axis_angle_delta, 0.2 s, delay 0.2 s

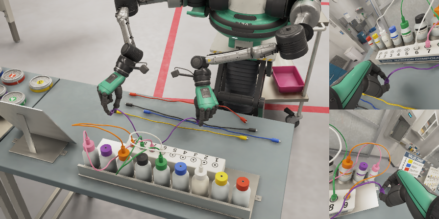R 582 -378 177, 21 2 -98, 82 -54 17, 2, tips 15 36 124, 16 60 125, 7 45 63, -10 43 56, -22 41 51. L 458 -79 95, 10 -6 -99, -82 -57 -5, 2, tips 15 -34 124, 17 -58 126, 6 -45 63, -10 -43 56, -22 -42 51. Base. Camera 1526 182 1072, -72 -27 -64, -33 94 -3

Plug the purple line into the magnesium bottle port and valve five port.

right position: 10.5 2.0 1.1; rotation: 0.83 -0.41 -0.37 24.4; gripper: 0.0; thumb: 0.2 1.4 -0.5; index: 0.2 -1.3 -0.5; middle: 0.0 0.0 0.0; ring: 0.0 0.0 0.0; little: 0.0 0.0 0.0
left position: 6.1 -7.9 -0.5; rotation: -0.83 -0.55 0.10 22.5; gripper: 0.0; thumb: 0.2 -1.5 -0.5; index: 0.1 1.6 -0.6; middle: 0.0 0.0 0.0; ring: -0.1 0.0 0.0; little: 0.0 0.0 -0.1
base: 0.0 0.0 0.0
